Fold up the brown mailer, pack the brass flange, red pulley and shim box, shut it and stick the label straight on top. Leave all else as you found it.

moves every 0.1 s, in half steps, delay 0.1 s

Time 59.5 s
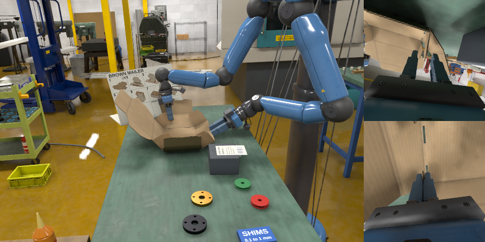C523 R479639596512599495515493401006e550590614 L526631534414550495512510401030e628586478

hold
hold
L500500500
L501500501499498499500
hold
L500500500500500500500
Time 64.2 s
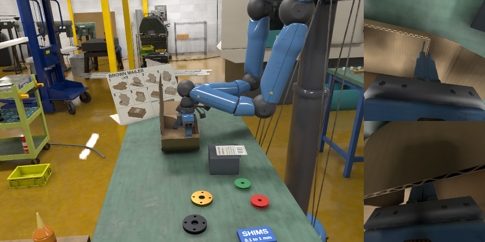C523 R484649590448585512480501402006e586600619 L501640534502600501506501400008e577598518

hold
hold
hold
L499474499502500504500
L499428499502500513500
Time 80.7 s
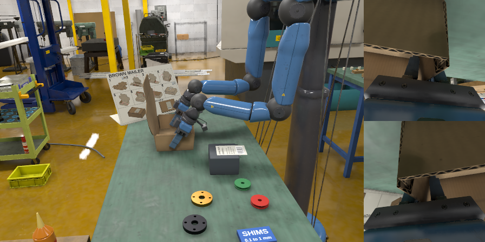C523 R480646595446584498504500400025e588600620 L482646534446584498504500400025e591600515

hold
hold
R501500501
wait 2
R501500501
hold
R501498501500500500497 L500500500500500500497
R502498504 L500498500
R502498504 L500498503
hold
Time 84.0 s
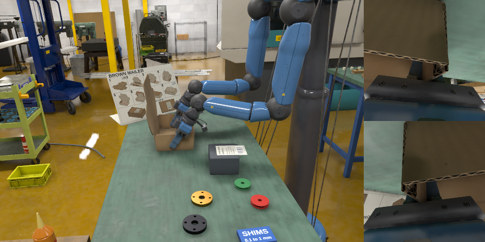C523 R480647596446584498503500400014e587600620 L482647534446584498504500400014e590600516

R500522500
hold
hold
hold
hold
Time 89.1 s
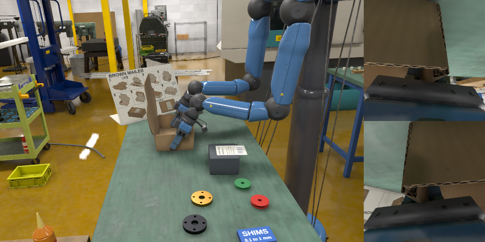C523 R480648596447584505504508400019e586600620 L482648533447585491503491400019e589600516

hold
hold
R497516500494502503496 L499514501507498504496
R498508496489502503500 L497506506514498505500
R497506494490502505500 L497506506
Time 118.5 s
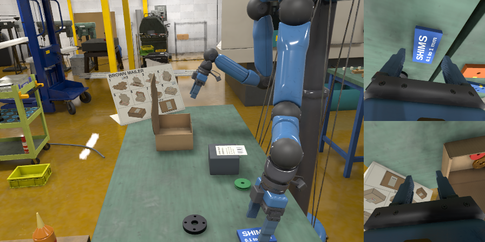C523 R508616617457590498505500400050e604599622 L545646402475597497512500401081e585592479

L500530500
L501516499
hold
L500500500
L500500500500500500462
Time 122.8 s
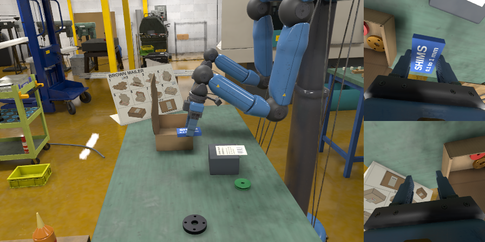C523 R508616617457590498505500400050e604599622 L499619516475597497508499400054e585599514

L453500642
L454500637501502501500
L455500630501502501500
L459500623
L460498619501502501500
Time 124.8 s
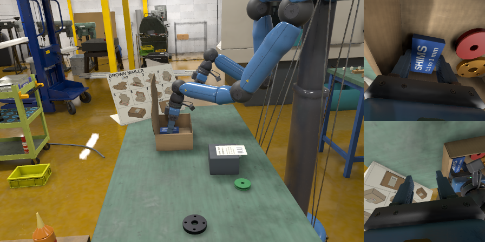C523 R508616617457590498505500400050e604599622 L477650582474597499503500400054e559588539

hold
hold
hold
hold
L501490499
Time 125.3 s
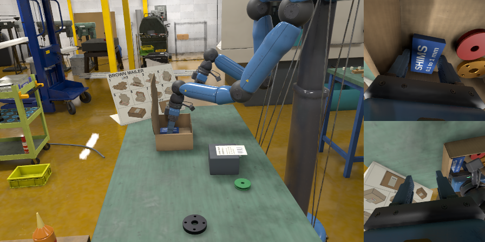C523 R508616617457590498505500400050e604599622 L477651582474597499503500400062e559588539

L501448499
L500404500
L500384500
L500388500
L500430500
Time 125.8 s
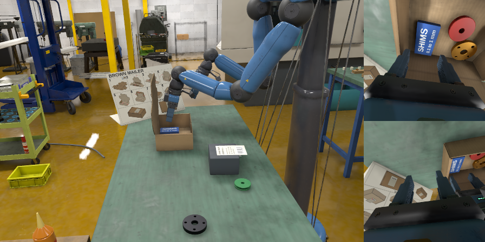C523 R508616617457590498505500400050e604599622 L477627582474597500503500400062e558587539

L500476500
hold
hold
B499500501
B490501509
B475503522
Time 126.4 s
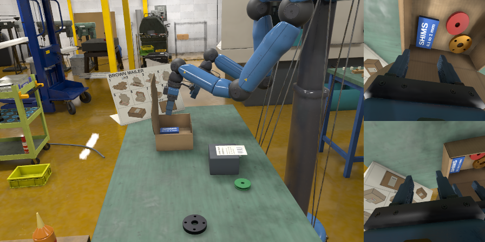C523 R508616616457590498505500400050e605599622 L477624582475597499504500400062e559586539

B462505533
B457506537
B461505533
B473503523
hold
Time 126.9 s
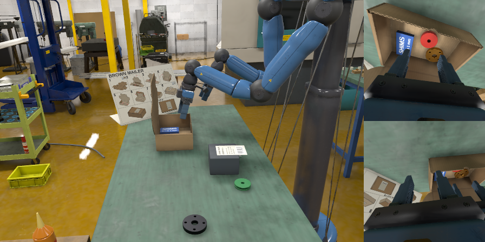C523 R525615602457590493517501401050e619599620 L499623564474596496516501401062e583587532

hold
hold
hold
hold
hold
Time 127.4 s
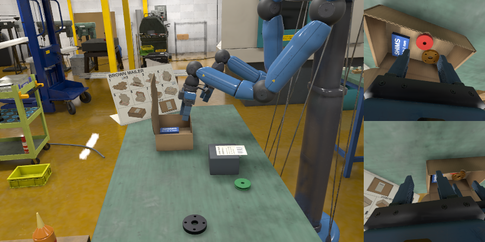C523 R522617602459591493518500402050e618599620 L496625564475597496516500401062e582587532

hold
hold
hold
hold
R463486501506470500500 L492484473500532497496 B500500500
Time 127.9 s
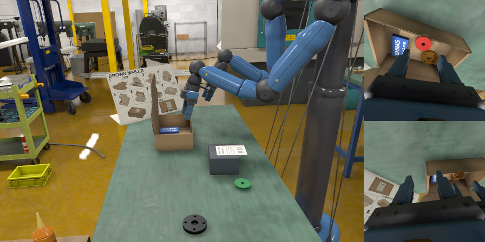C523 R524616602458590493517500402050e619599620 L498625564475597496516500401062e583587532

R429468505513438501497 L490464447501562496492
R405456508514428502500 L483454430501574499500
R390454510514428502500 L476452423500576503488
R377452511513426507500 L470450415500576506500
R372450514510426510500 L467444409500576508497
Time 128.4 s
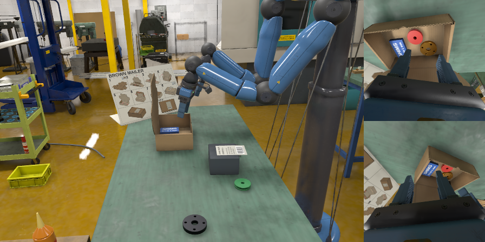C523 R501606604465591480568510428048e583597617 L494614547477597511458500409050e578586522

R376448513509426514497 L463438411499576516500
R389450511508426518500 L457438417499574521497
R401456509508424521500 L444444434499574524500
R417464507506432522500 L431452457497574527500
R451480503505458515500 L424458473495574531500
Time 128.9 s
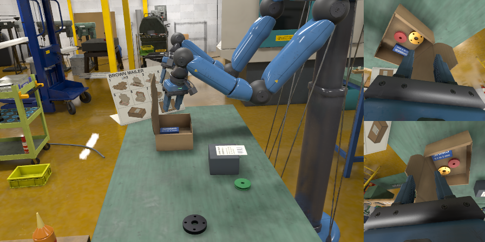C523 R470594607472589464596526491044e552582623 L480598526474592528410487459044e566578510

R483498501502486507500 L429470486494568533500
R494524489 L453504503497540521500
R489546479 L475538518497514509500
R486556474 L482554525
R488554475500500500465 L485554525499498501465
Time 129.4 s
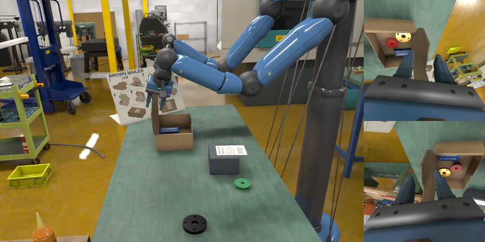C523 R464599605472588462595531503044e552582621 L466599526471588537405470498044e559571508

R507536487 L505536515
R527514498500500500460 L527514506500500500460
R540504501500502500460 L540504501500500500460
R542506501499506501460 L541506503503494500460
R537510499487536502471 L538512506513464501466
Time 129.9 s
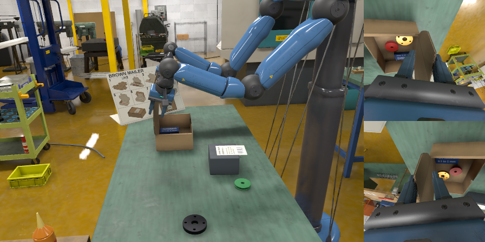C523 R468606602472588462595531502022e559587620 L470606529470588536405469496026e566578510

R530514498476570502500 L531514507523430505500
R525514493470584502500 L526514510528416505500
R522514488468588503500 L525514515531414505500
R519514482468588503500 L520514519531412505500
R516514480466588504500 L518514522534412504500
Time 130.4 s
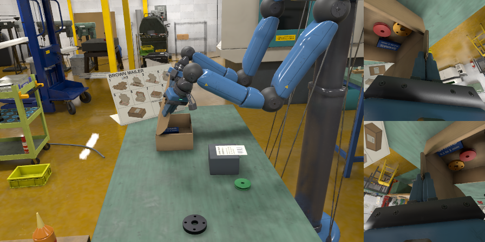C523 R477608601446579470573526436003e583597617 L479608531444578526432474432006e588592513

R512512478466588504500 L514512526534414504500
R509512476466584504500 L511512527534416504500
R506512476468580505500 L508512527533422506500
R506514479469570510500 L508514524531432510500
R514522488478542523500 L515522516521458525500
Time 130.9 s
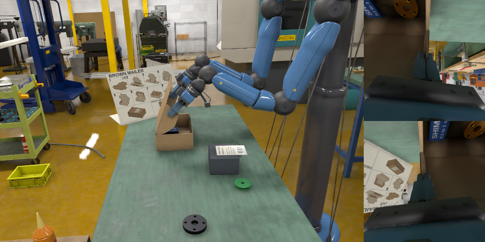C523 R481610595428570498504501400002e595599614 L482610537429570498502499400006e598595519

R523532499490514537500 L524534506506486538500
R530540503499502542500 L533540500499498542500
R531540505500500544500 L532542497497502544500
R524538503503498538500 L525540499497504538500
R516532504504498531500 L518536498497504530500
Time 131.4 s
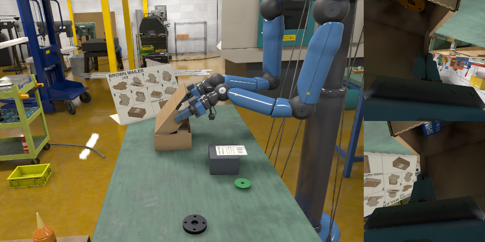C523 R488619594407538501495492400002e618599622 L489618538408538492511507401006e619600514

R510530504504498525500 L514534497497504524500
R510534501505496515500 L514538497496504519500
R510536501506496508500 L514542497496504510500
R506524503507496498500 L508530497494504497500
R499500501508496488520 L503506494492504488516
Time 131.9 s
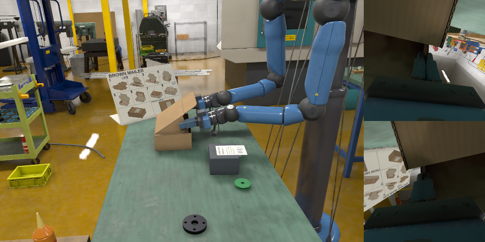C523 R490626595402518498502497400002e621598623 L492626538402518496505503400006e623600512

R497490500507498487500 L498494496495502487500
L500498497
hold
hold
hold
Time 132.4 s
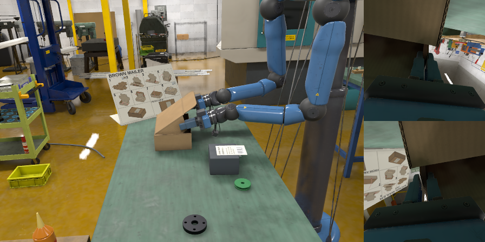C523 R490625595403524497503500400022e622598623 L492625538403524496504500400022e623600512

hold
R516496501 L516496501
R538490503 L538490503
R552486502 L552486502
R554484501 L554484501500500500507
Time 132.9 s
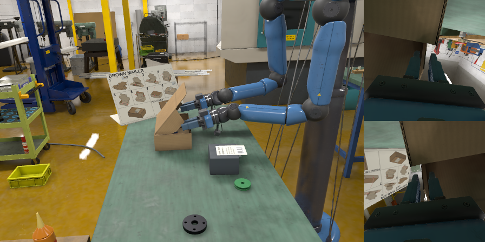C523 R495624595403524497503500400022e627597626 L497624538403524496504500400022e629600510

R541484508484516488500 L539482487487496488500
R525488518465536470500 L520480472469488471500
R516492521453546459503 L506480462462488459515
R519492521446546452500 L498482455463496449500
R523488519443544450500 L494482451464504442508
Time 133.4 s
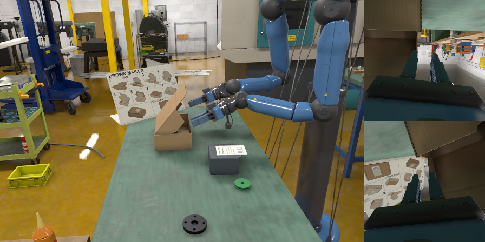C523 R505620599412547512474476407022e626597628 L505619531412544483507477403037e628600510

R528482517440540447500 L485488445467516436500
R529476516436534446503 L471498443474528434508
R525468515433526446500 L452508455481540436500
R513464512430520449500 L440516477488550437508
R496460510426512453500 L438520508498562441500
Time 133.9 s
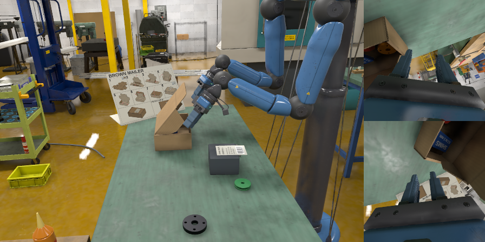C523 R512615603445583498434455440026e615599619 L499618519441579483470459414053e607598515

R482456508425506457503 L445524533507570449505
R470458502425498463500 L456526544514578458500
R465460500423492472500 L468528546523586467500
R463462498423486480500 L484532540532590478500
R465462497426482488500 L498532531535584489500
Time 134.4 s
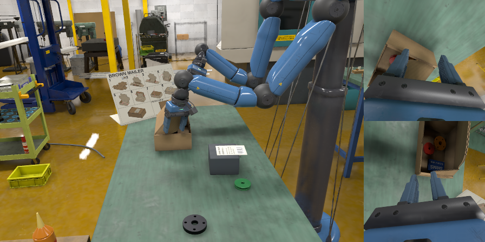C523 R506603604479572433414454478029e585597624 L484626528486597522406494466066e570581512

R467462497426478497500 L503522517524550498500
R472462498425476507500 L502508504510518501500
R475464501427474517500 L501500501
R477466504436476522500
R486478503461486516500
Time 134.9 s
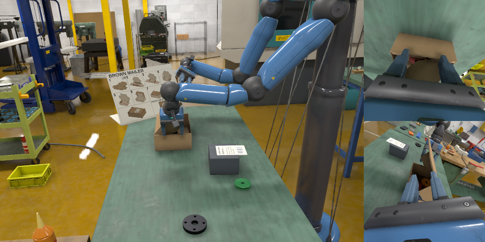C523 R497594604498511401420440494029e571591632 L485630531499592538400500497066e565577510

R497494500486496506500
R501500499
hold
hold
hold
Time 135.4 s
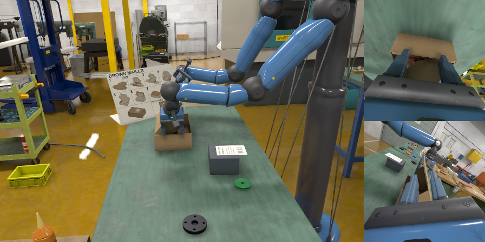C523 R496592604502500400424435499029e569591632 L485630531499593538400500497066e565577510

hold
R501500499
hold
hold
hold
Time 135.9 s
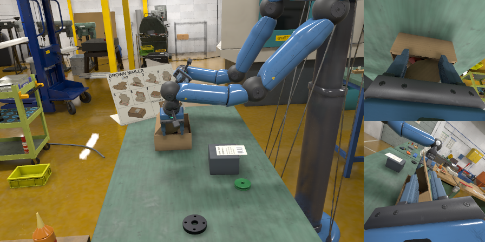C523 R496592604502500400424435499029e569591632 L485630531499593538400500497066e565577510

hold
R499504477501498501500 L497512506
R497506456500496503493 L495522512499498499500
R498504452 L496520510
R500500459500500500485 L497516506
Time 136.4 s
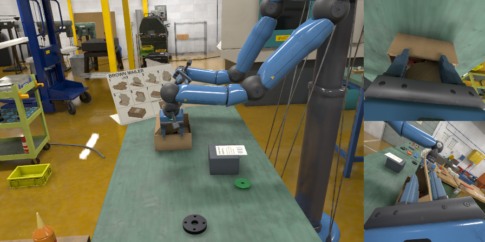C523 R496593597504500400425434497029e570591630 L484633533499593537400501496066e564576511

R503498462 L502514504
R503500465500500500483 L502518504
R499502477
R497504494499500507500
R507516501497500544500
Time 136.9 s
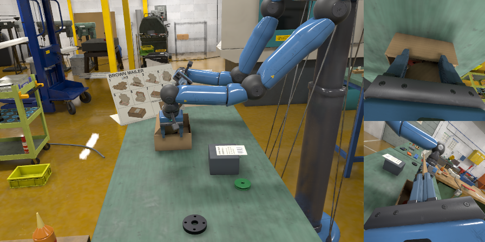C523 R497593589504500400426433497003e571592627 L484634533498593538400500496066e564576511

R521530501496500584500
R526542502496500601500 L503518503
R520548502497500603500
R511552502497500603500
R504554501496500601500
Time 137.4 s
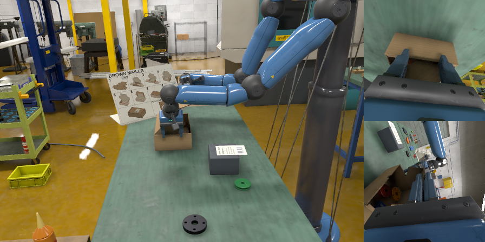C523 R503602590504500400496400500007e576594626 L484634533498592538400500496066e564576511

R496552502496500601500
R489552500496500601500
R482548499496500601500
R476544499496502598500
R486522501500502544500
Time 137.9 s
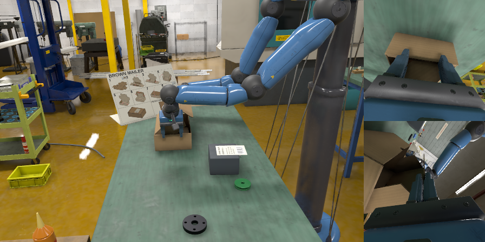C523 R501617589504499400583445504007e571592627 L484634533498592538400500496066e564576511

R504492501504500463500
R514476502504500422509
R510472501504500425500
R503474500503500438521
R500474500502500442500
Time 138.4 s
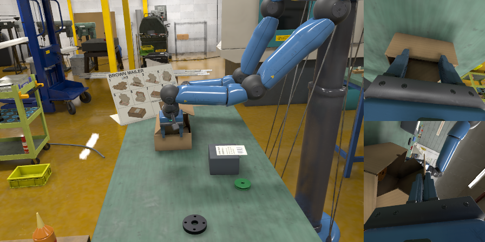C523 R503612590504500400546411501021e575594626 L484634533498592538400500496066e564576511

R499476501501500446500
R496476502501500455500
R493478499501500460500
R490478499500500465500
R490482510500500473500
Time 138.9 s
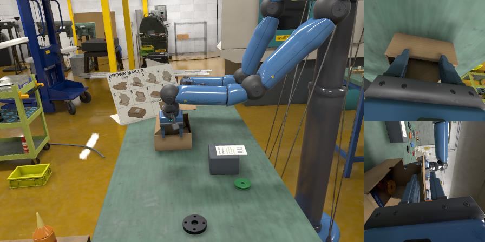C523 R503605590504500400505400500026e576594626 L484634533498592538400500496066e564576511

R493492531501500484500
R495498547
R495500553500502497500
R496492543513504504504
R499476521539506517500
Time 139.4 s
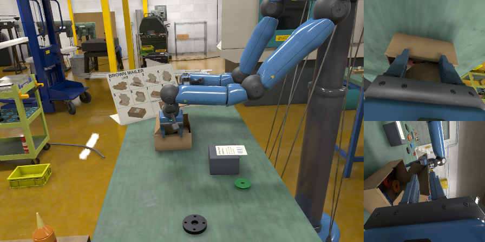C523 R502603601502504400498400496026e574593630 L484634533498592538400500496066e564576511

R501464501558506529508
R501460487561504537500
R501460476561500546509
R500462462560494553500
R498464449559486557504
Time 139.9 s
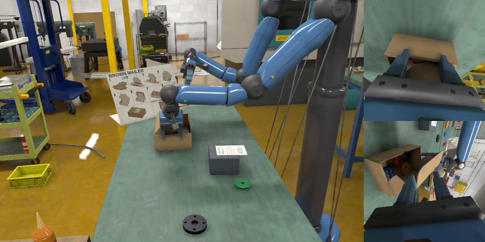C523 R503592596487556418533424444038e579595625 L484634533498592538400500496066e564576511

R496462439560480562500
R493462434562478563504
R492466430564474563500
R490478425569470558504
R490496423574468547500
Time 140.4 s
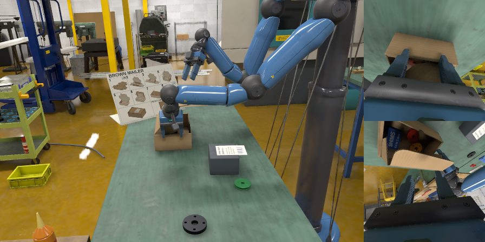C523 R502583578461581456574499432050e577595612 L484634533498592538400500496066e564576511

R490510425575470540505
R488520431572470534500
R488526437565472539500
R487524441554474553500
R488520445546472565500
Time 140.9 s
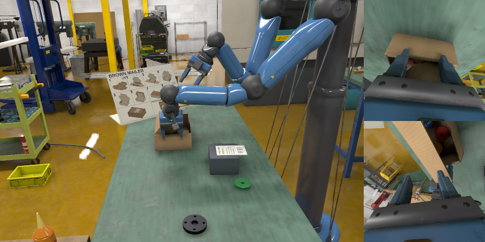C523 R500587558434575494573563474055e585596600 L484634533498592538400500496066e564576511

R488516451542472569500
R490512461532478557500
R495506479517490529500
R496504496503498508500
hold
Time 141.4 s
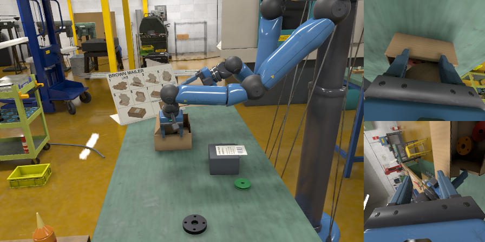C523 R499589550411545497545589502055e596599606 L484634533498592538400500496066e564576511

hold
hold
hold
R493504502
hold
R494502500
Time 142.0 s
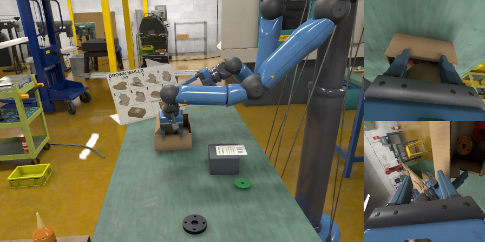C523 R498589550411545497545589502055e597599606 L484634533498592538400500496066e564576511

hold
hold
R494516500
R492530500
R504544501
R516554501
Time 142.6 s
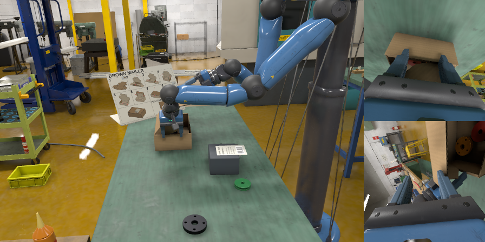C523 R498592550411545497545589502055e597599607 L484634533498592538400500496066e564576511

R517558502
R510556501
R499550501
R489542500
R482534499
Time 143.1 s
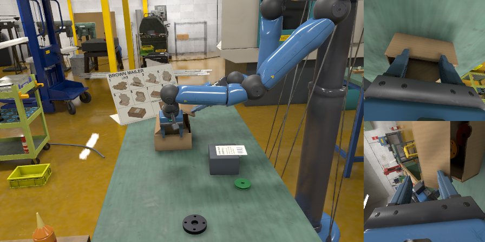C523 R501607550411545497545589502055e602600613 L484634533498592538400500496066e564576511

R479530499
R482530499
R484534499500500500495
R486532501
R489528500500500500492
